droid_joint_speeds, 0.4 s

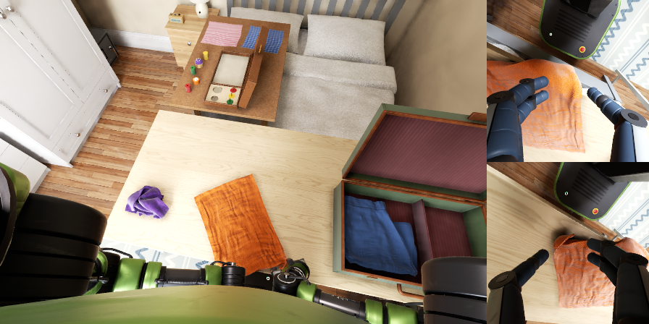R joints -82 -36 104 -33 -93 -32, 173 -138 80, 16 13 -98, -55 83 2, 56, tips 0 -37 146, 12 35 147, -12 36 147. L joints -84 -27 101 0 -107 15, 115 89 78, 16 -8 -98, -30 95 -13, 56, tips 0 37 146, 12 -36 146, -12 -36 147. Torso joints 845. Base. Head 8 62. Camera 94 9 1032, 46 7 -88, 14 -99 0

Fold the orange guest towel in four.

[0.04, 0.00, 0.02, 0.00, -0.01, -0.03, 0.57, 0.000, 0.005, 0.001, 0.000, 0.000, 0.000, 0.000, -0.003, 0.000, 0.02, -0.01, 0.02, 0.00, 0.00, 0.00, 0.56, 0.000, -0.004, 0.000, 0.000, 0.005, 0.000, 0.000, 0.003, 0.000, 0.000, 0.000, 0.000, 0.000, 0.00, 0.00]
